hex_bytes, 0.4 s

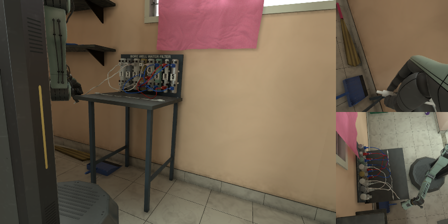R -658 207 1310, 31 95 4, -11 -1 99, 0, tips 19 40 148, 22 67 150, 8 52 78, -13 50 70. Base. Camera 887, 1 20 98, 100 -5 0

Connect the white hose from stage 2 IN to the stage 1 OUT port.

70B8195967AB940C77FFF80080080080080080080080C7F9800800800800800800
